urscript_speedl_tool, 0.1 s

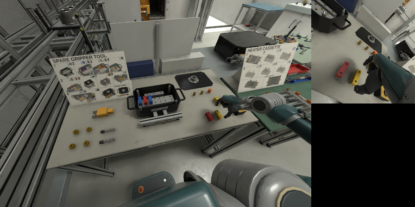R 382 504 342, -1 100 1, -21 -1 98, 48, tips 15 3 124, 15 90 125, 6 43 74, -10 40 66, -22 39 60. Base. Head -17 52. Camera 1423, 0 79 61, 100 0 0

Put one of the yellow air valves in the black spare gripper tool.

speedl(in_tool([-0.005, -0.005, 0.057, 0.00, 0.00, 0.00]), a=5)
rq_move(126)
set_thumb([0.000, 0.000, 0.000])
set_index([0.000, 0.000, 0.000])
set_middle([0.000, 0.000, 0.000])
set_ring([0.000, 0.000, 0.000])
set_little([0.000, 0.000, 0.000])
set_base([0.000, 0.000, 0.00])
set_head([0.00, 0.00])
